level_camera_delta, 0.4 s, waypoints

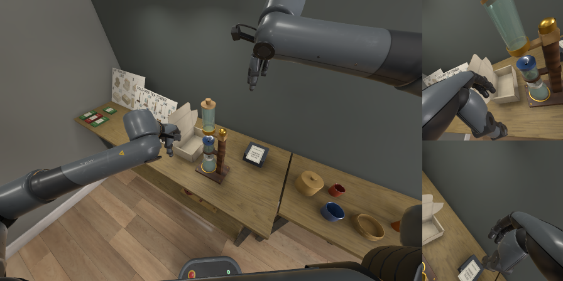R 145 215 493, -2 100 0, 21 1 98, 36, tips 17 20 124, 26 73 125, 6 73 125, -13 40 66. L -153 428 387, 2 100 1, -9 1 -100, 68, tips 17 -4 124, 27 -88 125, 6 -89 125, -13 -40 66. Base. Head -4 46. Camera 1495, 0 72 70, 100 0 0

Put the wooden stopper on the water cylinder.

R552507510500500499501t500500500i500501500m500501500r500501499 L500500500500500500501t500501500i500500500m500500500r500500500 B500500500 E502500
